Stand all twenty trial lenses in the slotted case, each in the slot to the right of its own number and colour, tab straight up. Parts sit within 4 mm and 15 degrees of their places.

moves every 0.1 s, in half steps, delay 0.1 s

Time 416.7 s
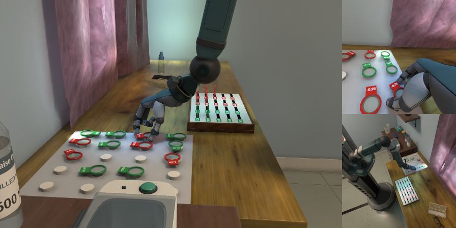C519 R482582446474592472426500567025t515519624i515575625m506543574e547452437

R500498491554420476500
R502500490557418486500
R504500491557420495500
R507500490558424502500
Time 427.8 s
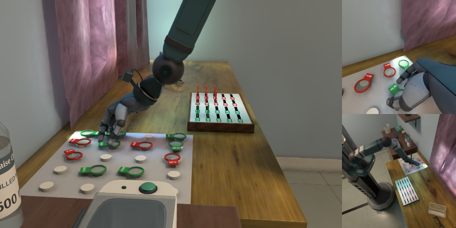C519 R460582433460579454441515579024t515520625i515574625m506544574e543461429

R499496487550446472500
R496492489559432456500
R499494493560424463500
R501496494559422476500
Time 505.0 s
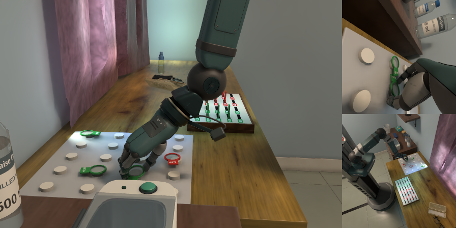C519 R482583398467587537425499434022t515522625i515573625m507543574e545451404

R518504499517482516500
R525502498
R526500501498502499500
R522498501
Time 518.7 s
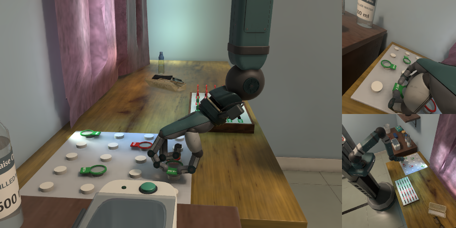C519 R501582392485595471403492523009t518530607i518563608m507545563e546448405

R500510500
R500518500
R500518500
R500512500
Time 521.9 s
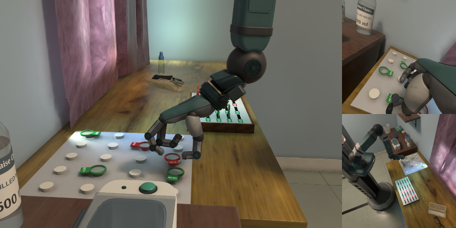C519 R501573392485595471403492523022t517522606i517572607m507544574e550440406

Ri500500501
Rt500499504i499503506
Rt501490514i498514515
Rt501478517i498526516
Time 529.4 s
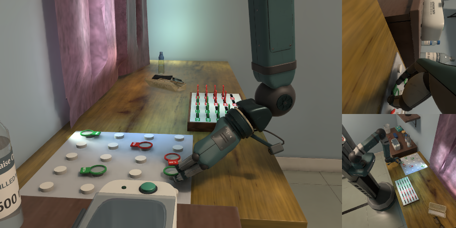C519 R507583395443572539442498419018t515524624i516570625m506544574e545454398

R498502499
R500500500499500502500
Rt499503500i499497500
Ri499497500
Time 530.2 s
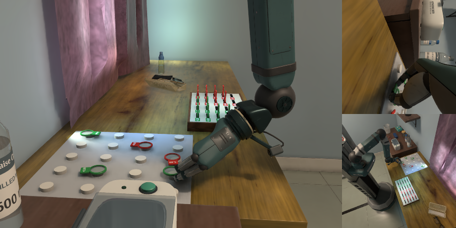C519 R507583395443572539441497419010t515530624i515565625m506544574e545455398

Rt501504499i501496499m500500499
Rt501508498i502492497m500500497
Rt500509497i501491497
R500498500t500510497i501491497m500500497
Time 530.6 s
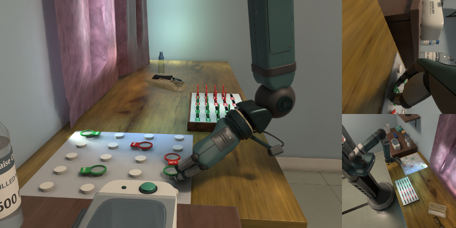C519 R507583395443572539441497419008t515530624i516563625m506544572e545455398

R500488500m500500497
R501470503m500500497
R501428507496504498500m500500497
R504396520490512498500
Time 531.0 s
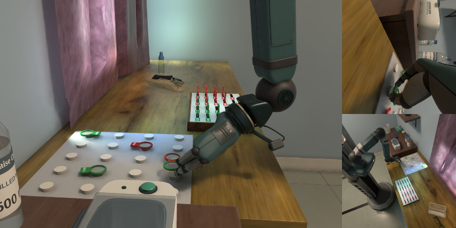C519 R507578395443572539441497420008t515531624i516563625m506544569e546452398

R514402552476530496500t501509498m500500497
R521426581462548492500
R521452595456556491500
R521470599454560495500m500500497
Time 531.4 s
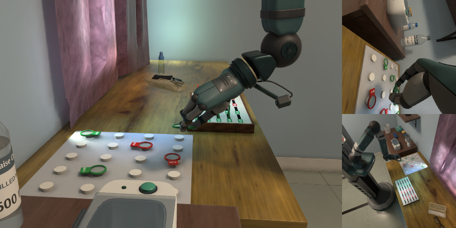C519 R511559407457583535421484440008t515531624i516563625m506544566e555431407

R524482598455560497500
R523490600454562499500
R523496600456562500500m500501499
R526498599457562503500
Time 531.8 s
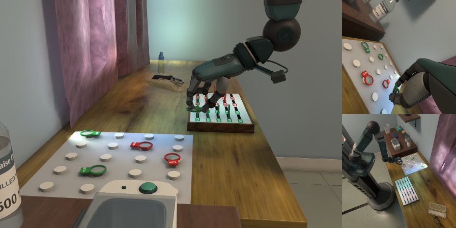C519 R517556427471594520404473490008t515531624i516563625m507544563e559426421

R528500598459560508500
R528500598461562509500
R530502599458562510500
R531502597459562513500
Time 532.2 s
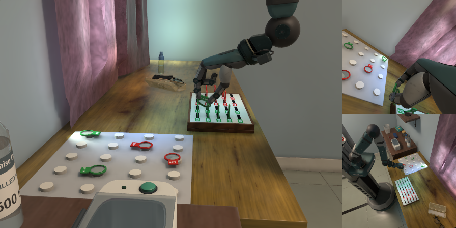C519 R523556447471596502414473542008t515531624i516563625m507545563e562425436

R532502600460562515500
R532502600463562519500
R533504598462562520500
R533504598464560521500
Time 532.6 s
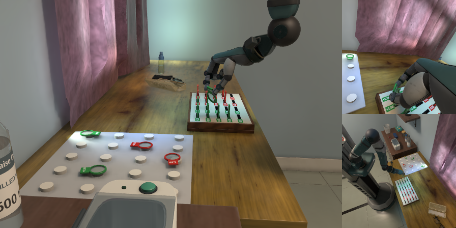C519 R529556467456589490447484583008t515531624i516563625m507545563e568426449

R535508599465560524500
R537512600464560526500
R537524598466560527500
R534536590469554526500
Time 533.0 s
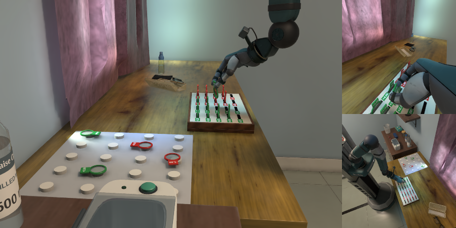C519 R535557487436576491492504600008t515531624i516563625m507545563e574429461

R522546558482534516500
R510548522
R505530504
R504510502
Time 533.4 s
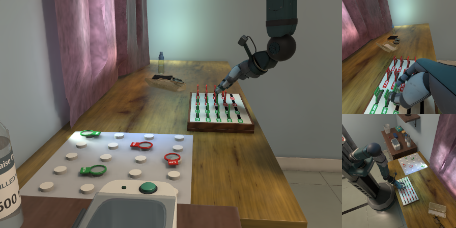C519 R539566497427569497511516598008t515531624i516563625m507545563e575439471

hold
hold
R499506502498500499500t502510498i501492498
R499514502496502498500
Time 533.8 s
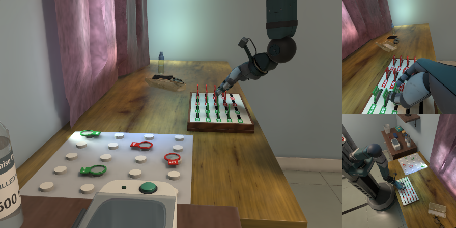C519 R539567497428569497511516598008t515531624i516563625m507545563e574440472

R500520500
R500522500
R500520500
R500514500t501507498i501493498
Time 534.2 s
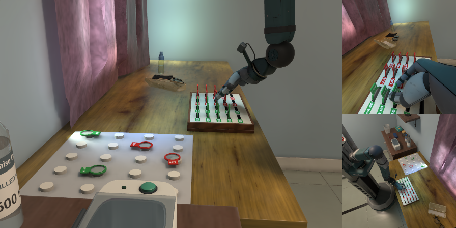C519 R539571497428569497512517598008t516531624i515563625m507545563e573444473

R500508500t500502499i500498499
Rt500499500i500501500
Rt500497500i500503500
Rt500496500i500504500
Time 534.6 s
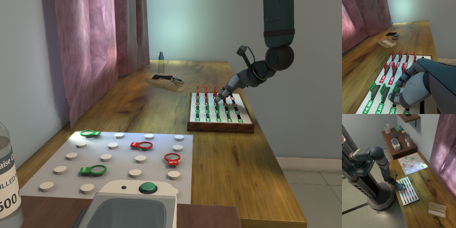C519 R539573497428569497512517598010t516530624i515565625m507545563e573446474

hold
Rt500496500m500499503
Rm500499507
Rm500498507
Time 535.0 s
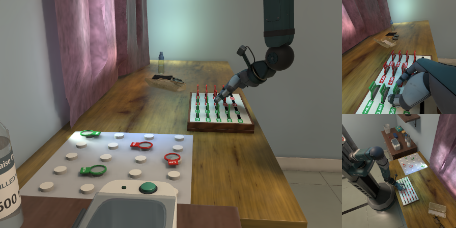C519 R539573497428569497512517598016t515526624i515568625m507544564e573446474

Ri500501500m500499507
Rm500500505
hold
hold
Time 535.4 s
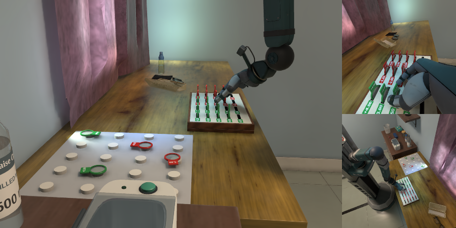C519 R539573497428569497512517598017t515525624i515569625m507543573e573446474

R501496494500498500500m500501501
R499492487
R499494487
R499496493
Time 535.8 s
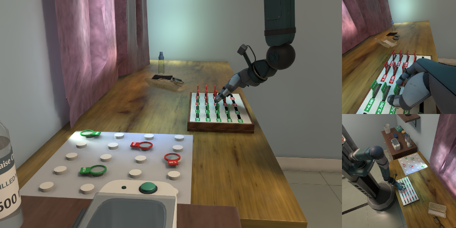C519 R539572496428569496511517598017t515525624i515570625m507544574e572445473

R500490500
R500482504
R500470504
R496462500501498498500t500493500i500507500
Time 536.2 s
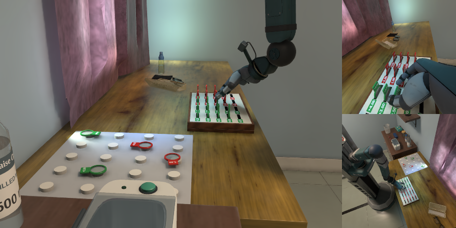C519 R539569496428569496511517598017t515525624i515570625m507544574e573443472

R474464490510482491500t500490500i500509500
R449474477518466484500
R427484467528454477500
R412492461533444475500
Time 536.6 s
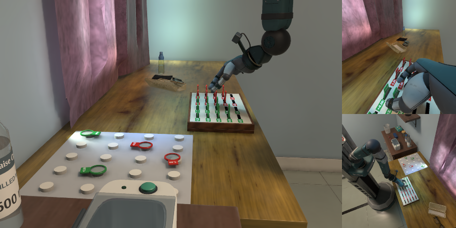C519 R531562493435576491495507600030t515516624i515578625m507544574e573435467

R407494458536442474500
R407496454537442475500
R407496452539442476500
R407498452540442479500
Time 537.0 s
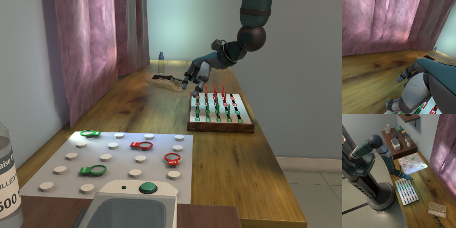C519 R512562484457590490451486586032t515515624i515578625m507544574e567434457

R406498451541442481500
R406498450543444482500
R407498448543444482500
R407500448545444483500
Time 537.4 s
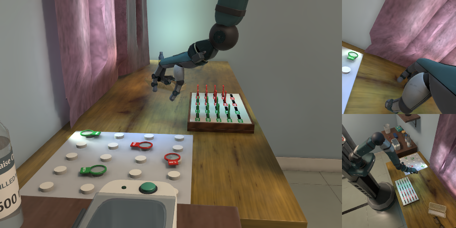C519 R493562474473596505418474550032t515515624i515578625m507544574e560435448

R407502448546444485500
R405500447547446488500
R408500446549446489500
R408502446549446489500
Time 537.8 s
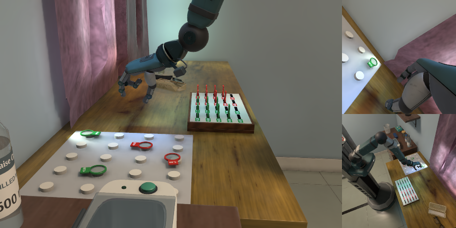C519 R472562465477593530403475502032t515515624i515578625m507544574e553441440

R408504446550448492500
R408510446551448494500
R416532452548454495500
R431556458539462496500
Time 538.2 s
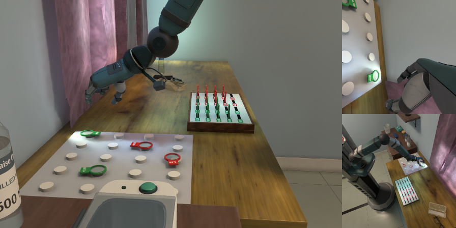C519 R451563455467579552410490458032t515515624i515579625m507544574e547450432

R460562476523478497500
R487552490
R502530496
hold
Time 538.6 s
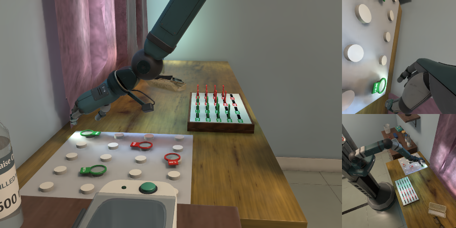C519 R444575451461571558416500445032t515515624i515579625m507544574e542466429

hold
hold
R497518501
R497536503
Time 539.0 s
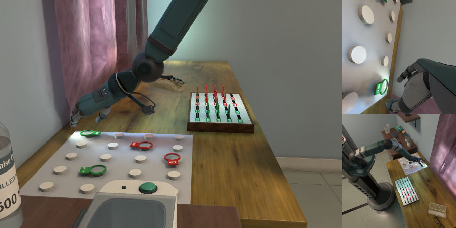C519 R444575450461571558416499445032t515515624i515579625m507544574e542467429

R497538501
R500526500496502498500
R502508501472520483500
R504494502448540470500
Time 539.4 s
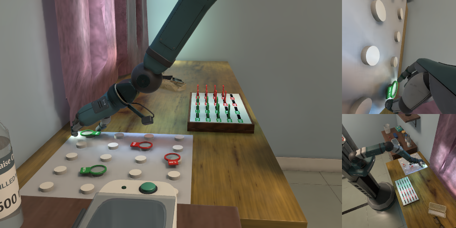C519 R444583451465575556415499448032t515515624i515579625m507544574e541473429

R504492506442554474500
R502496510445558482500
R500498509454552490500
R500498504468540499500
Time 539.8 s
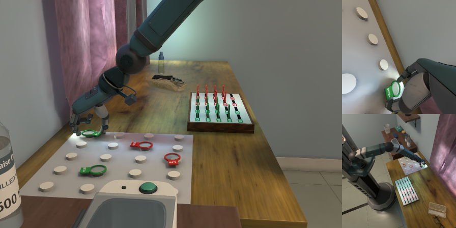C519 R445582451496596527401500485032t515515624i515579625m507544574e542473431

R498500490493508501500
R494500475517476501500
R492500470533454504500
R495500472546444510500t500505500i500495500
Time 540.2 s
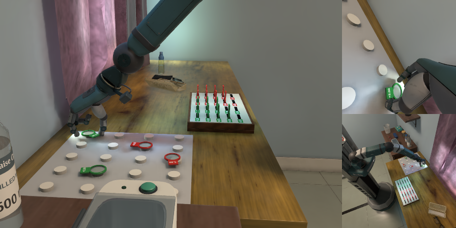C519 R444582448495596527401499484032t515515624i515579625m507544574e541474431

R513506482556442523500
R530510492560448533500t500505500
R526506496540468524500t500504500i500496500
Rt500504500i500496500
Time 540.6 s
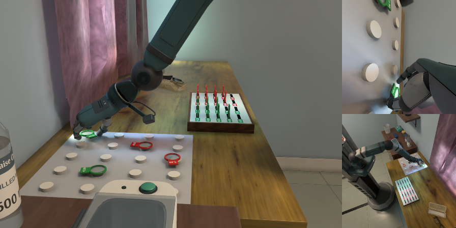C519 R447583445464576555416499446025t516519624i515574625m507544574e541471427

hold
hold
R505502498511494509500
R509506495520488518500t500503500i500497500
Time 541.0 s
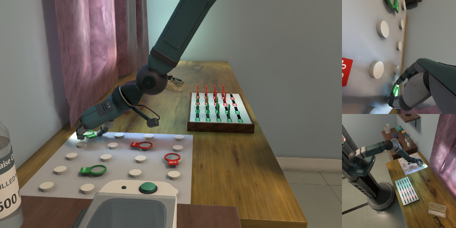C519 R447583446461573556417498444020t516523624i515570625m507544574e541471427

R507506494516490514500
Rt500504500i500496500
Rt500504500i500496500
Rt500504500i500496500
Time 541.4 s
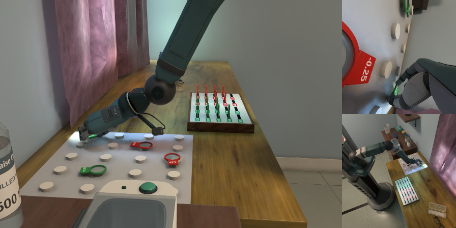C519 R448583445452564560421498439015t516526624i515567625m507544574e541473427

Rt500504500i500496500
Rt500504500i500496500
Rt499504500i500496500
Rt500502499i500498499
